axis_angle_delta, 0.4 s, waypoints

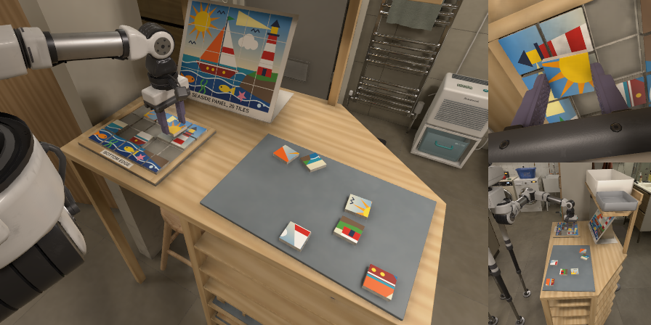R 694 227 53, 0 -1 -100, -99 16 0, 47. Base. Camera 222 -266 539, 62 36 -69, 50 -87 -1

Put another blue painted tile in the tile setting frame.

position: 3.5 11.8 -0.4; rotation: 0.18 -0.04 0.98 4.5; gripper: 4.3
base: 0.0 0.0 0.0
